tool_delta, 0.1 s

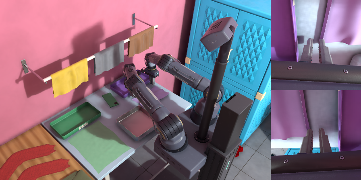R 153 1317 1640, 9 99 -10, -67 14 73, 12. L 0 1317 1496, 10 99 -10, 67 -14 -73, 12. Base. Camera 1351, 1 65 76, 100 -2 0

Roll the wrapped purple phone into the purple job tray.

R503496493497500500510 L495504493505500498510 B500500500
